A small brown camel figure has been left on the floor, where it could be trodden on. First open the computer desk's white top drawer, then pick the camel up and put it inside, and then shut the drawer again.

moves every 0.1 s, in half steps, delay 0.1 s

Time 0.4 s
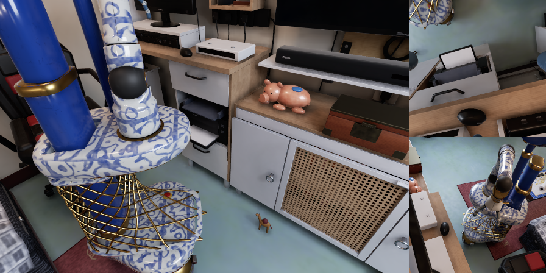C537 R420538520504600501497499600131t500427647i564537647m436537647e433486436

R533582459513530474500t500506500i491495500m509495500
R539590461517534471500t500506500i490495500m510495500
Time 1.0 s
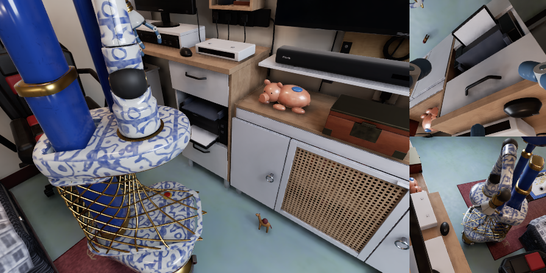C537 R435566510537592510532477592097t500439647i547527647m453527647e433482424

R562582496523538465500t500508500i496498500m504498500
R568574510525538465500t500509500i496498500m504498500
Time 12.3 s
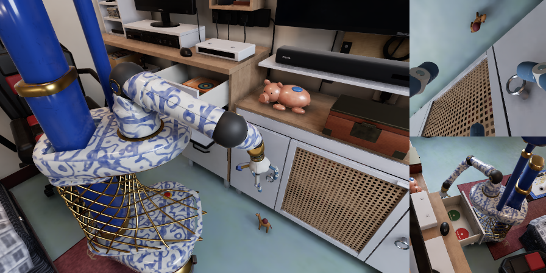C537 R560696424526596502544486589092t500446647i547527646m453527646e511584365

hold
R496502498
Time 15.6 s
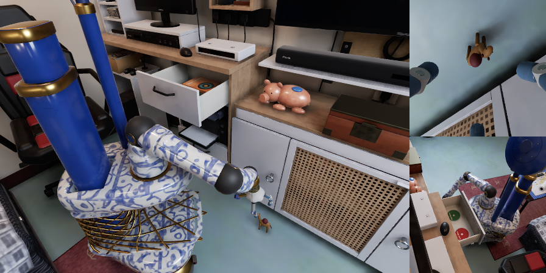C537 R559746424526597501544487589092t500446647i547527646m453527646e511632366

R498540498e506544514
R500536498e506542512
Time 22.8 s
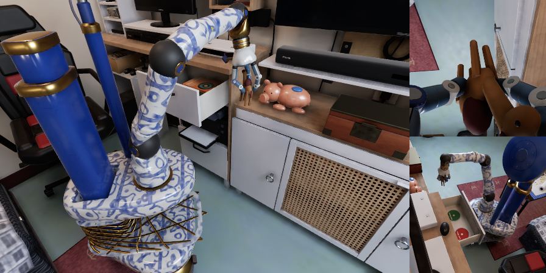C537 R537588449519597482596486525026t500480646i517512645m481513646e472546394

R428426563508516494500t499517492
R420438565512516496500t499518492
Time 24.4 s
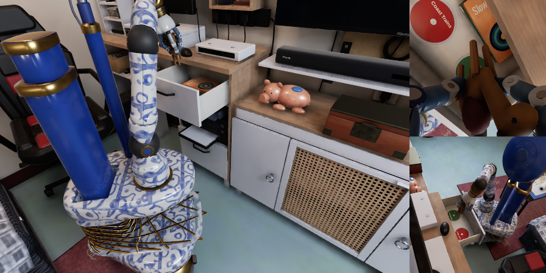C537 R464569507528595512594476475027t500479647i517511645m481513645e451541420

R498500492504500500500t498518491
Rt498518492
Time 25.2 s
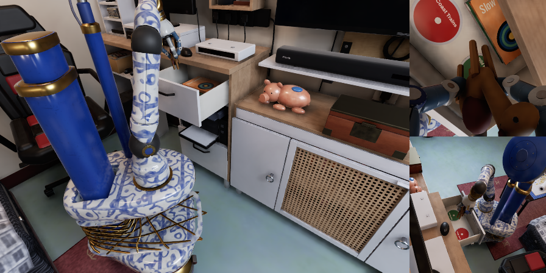C537 R463573507526596507594476476027t500479647i518511645m481513645e453542422

R496580486470500507500t498518491e557538576
R498588486470500507500t498518491e553540574
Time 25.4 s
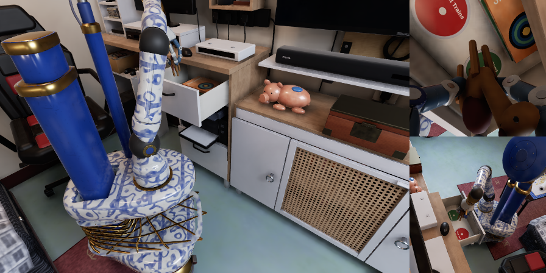C537 R462583506523597495595476478027t500479647i518511646m481513645e458544426

R501592484474500507500t498518491e548540566
R503588484478498505500t498518492e544536555
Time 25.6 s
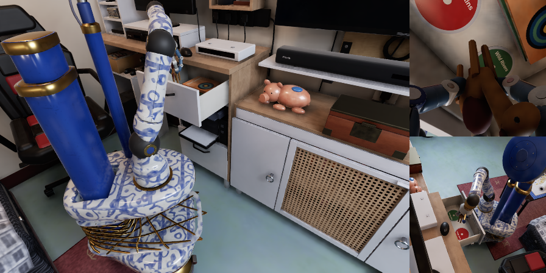C537 R462591505522597486595476481027t500479646i518511646m481513645e462546431

R505580484486500504500t498518492e538532547
R506566486492500504500t498518492e533530539
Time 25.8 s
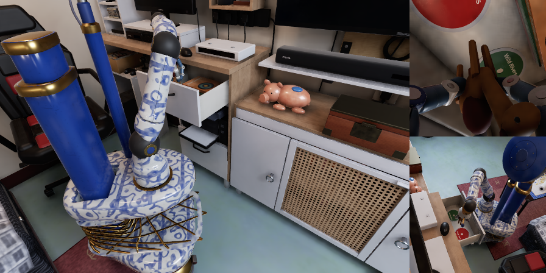C537 R463601503520595477596476483027t500479646i518511646m481513645e465548434

R506548488496500502500t498518492
R502534492498500500500t498518491
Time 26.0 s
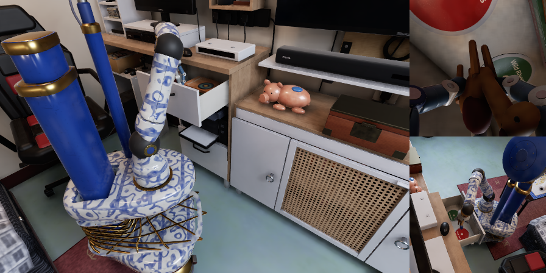C537 R463609502519595474596476484027t500479646i518511646m481513645e467549435

R500522494t498518491
R500512496t498518491
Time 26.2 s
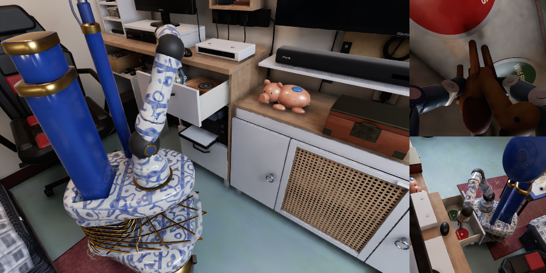C537 R464613502519594472596476484027t500479646i518511646m481513645e468550435

Rt498518492
Rt498518492
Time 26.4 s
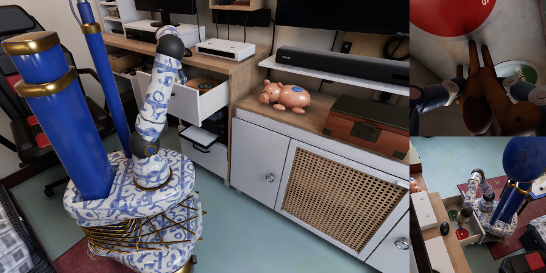C537 R464614502519594472596476484027t500479646i518511646m481513645e468550435

R498500496t498518492
Rt498518492
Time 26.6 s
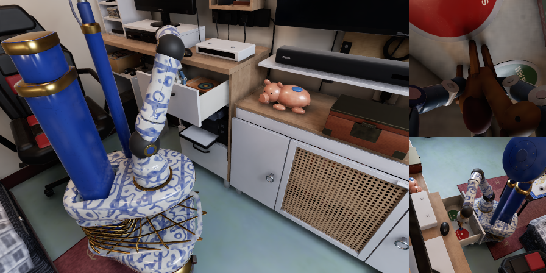C537 R464614502519594472596476484027t500479646i518511646m481513645e469550435

Rt499509496i499496499m509491495
R500500496t500499500i500500501m501500500
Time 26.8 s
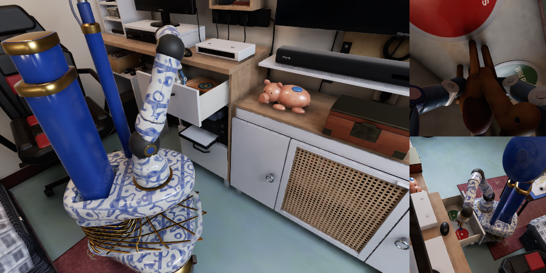C537 R464614502519594472596476484027t500479646i518511646m481513645e468550435

Ri501500500m499500500
R500500496t500498500i502501500m498501500
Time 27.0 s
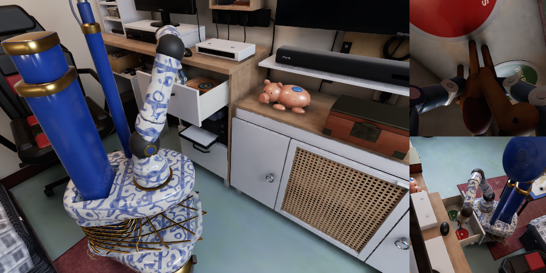C537 R464614502519594472596476484028t500478647i518512646m481514646e469550435

R500500496t500498500i502501500m497501500
Rt500498500i503501500m497501500
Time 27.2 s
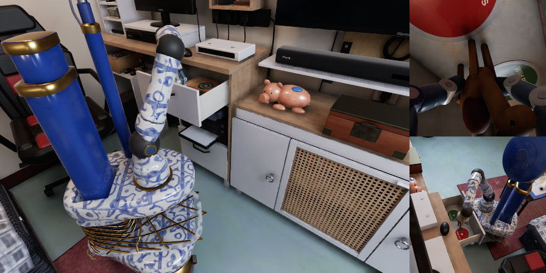C537 R464614502519594472596476484030t500477647i519512646m480514646e469550435

Rt500491499i508504500m491504500
Rt500486500i513507501m487506501
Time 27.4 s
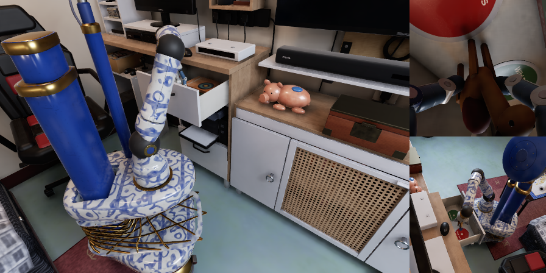C537 R464614502519594472596476484033t500476647i520513646m479514646e469550435

Rt500484500i515508501m485507501
Rm490504500
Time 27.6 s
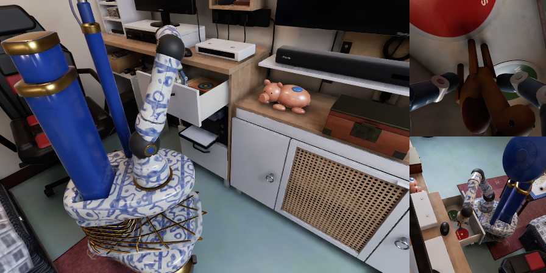C537 R464614502519594472596476484045t500469646i525515646m473517646e469550435

Rm495502500
hold
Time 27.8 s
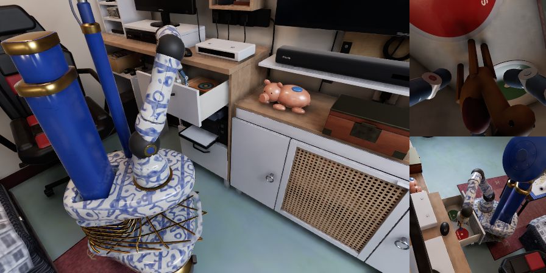C537 R464614502519594472596476484064t500460647i533520647m465521646e469550435

hold
R500500496
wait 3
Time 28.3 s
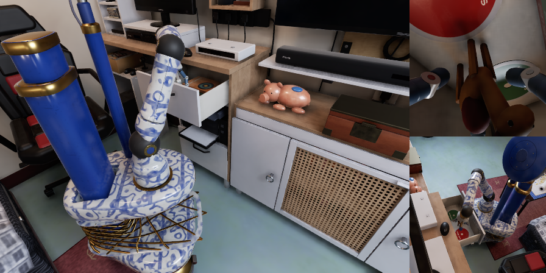C537 R464614502519594472596476484067t500458647i536521647m464521646e469550435

hold
R500500494
R500500492
hold
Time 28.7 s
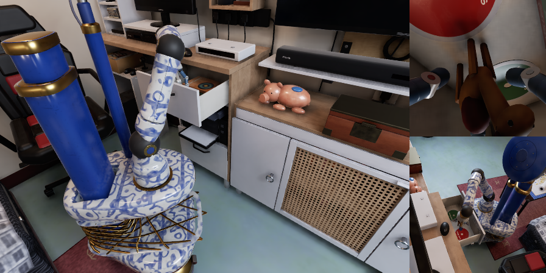C537 R464614501519594472596476484067t500458647i536521647m464521646e469550435

hold
hold
R500480498
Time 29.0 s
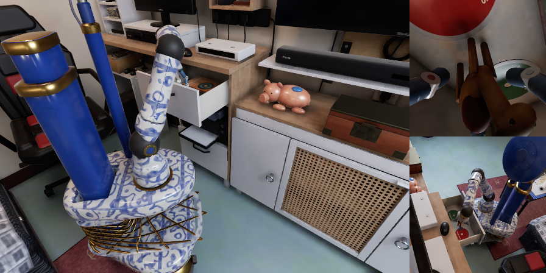C537 R464614501519594473596476484067t500458647i536521647m464521646e468550435

R498458500
R494438502506500500500
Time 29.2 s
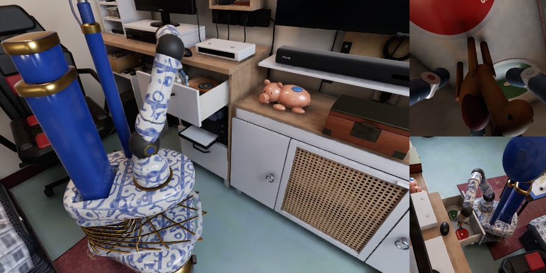C537 R464614501519594472596476484067t500458647i536521647m464521646e468550435

R492422504510500498500e499510524
R490408506514500498500
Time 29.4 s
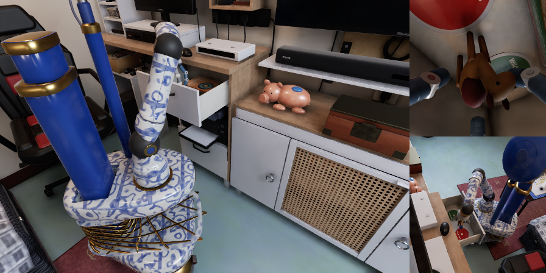C537 R464606502519595474596476484068t500458647i536521647m464521646e466549434

R486404506518498497500
R468410497518488495500
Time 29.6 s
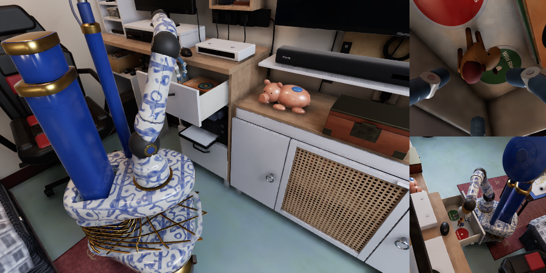C537 R463599503520595478596476483068t500458647i536521647m464521646e464548433

R446424488516476497500e466490503
R421454479510462500500e466490495
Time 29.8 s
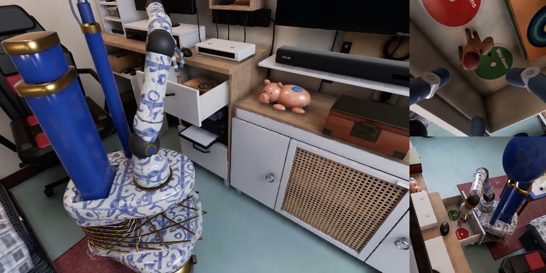C537 R460586505522597486596476485068t500458647i536521647m464521646e460546431

R407484469502452500500e476494497
R403498465498448498500e484498499
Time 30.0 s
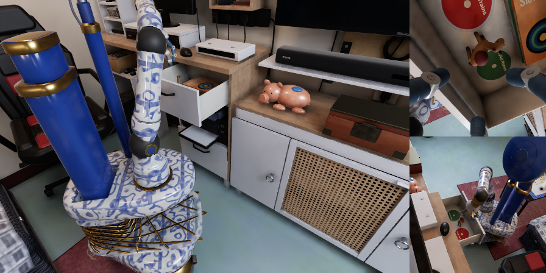C537 R454580504523597492597476493068t500458647i536521647m464521646e454543427

R401500463498446498500e488500504
R401504463498446498500e496504512
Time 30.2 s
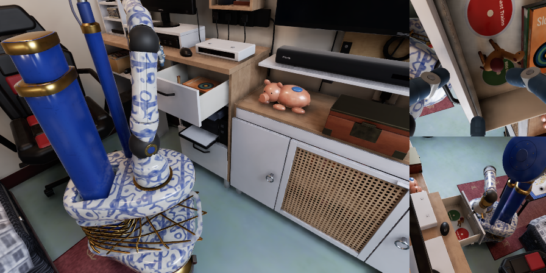C537 R441580500526597498595475517068t500458647i536521647m464521646e449541424

R403510465498446498500e505506522
R413532473498446498500e513506528
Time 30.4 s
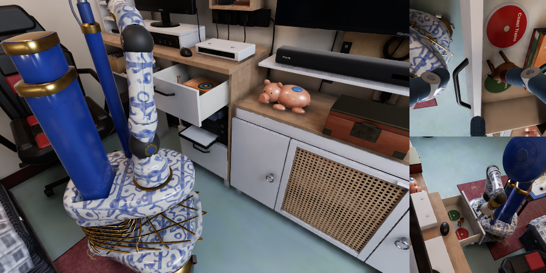C537 R429580497527596502589474536068t500458647i536521647m464521646e446540421

R427556480500448498500e521508531
R454580492500456498500e531510533
